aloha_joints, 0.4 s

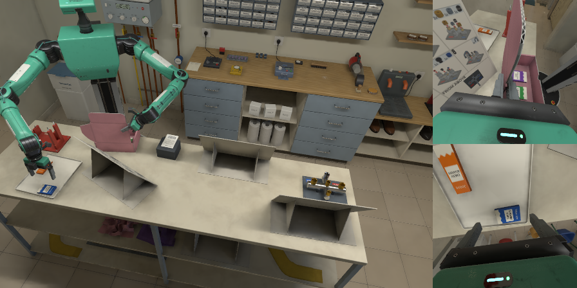R joints 76 32 -86 59 -104 77 -127, 768 -313 98, 10 -6 -99, 43 90 -1, 110. L joints 63 44 -71 86 125 -70 -81, 596 128 187, -23 -79 -57, -95 31 -5, 7. Torso joints 746. Base. Camera 1946 270 1308, -68 22 -70, 27 96 4
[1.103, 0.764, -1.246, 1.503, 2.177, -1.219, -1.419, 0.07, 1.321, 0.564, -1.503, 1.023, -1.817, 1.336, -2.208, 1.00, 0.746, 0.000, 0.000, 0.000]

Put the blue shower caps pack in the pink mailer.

[1.102, 0.763, -1.254, 1.504, 2.165, -1.212, -1.410, 0.00, 1.325, 0.490, -1.498, 0.851, -1.808, 1.313, -2.301, 1.00, 0.746, 0.000, 0.000, 0.000]
